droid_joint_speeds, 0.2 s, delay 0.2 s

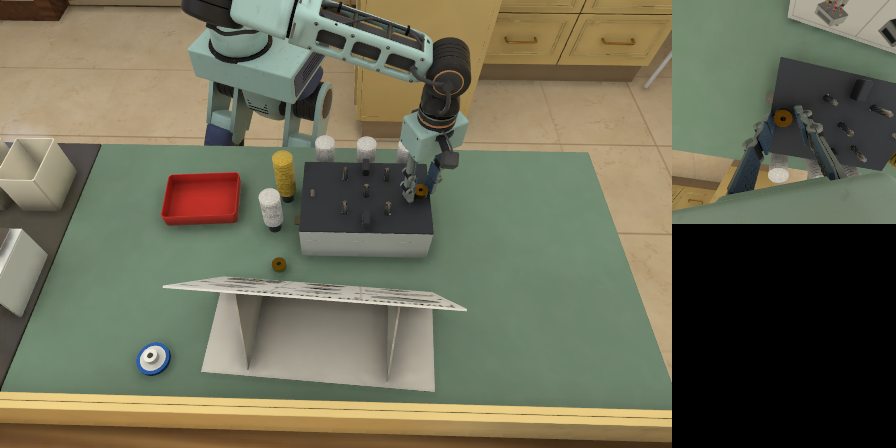R joints -27 61 70 88 -60 74 -123, 242 512 125, 1 0 -100, 74 -67 1, 38. Torso joints 348. Camera 838 584 858, -51 -22 -83, -39 92 0

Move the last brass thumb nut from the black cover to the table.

[-0.05, -0.07, -0.12, -0.01, 0.10, -0.07, 1.37, 0.72, 0.006]
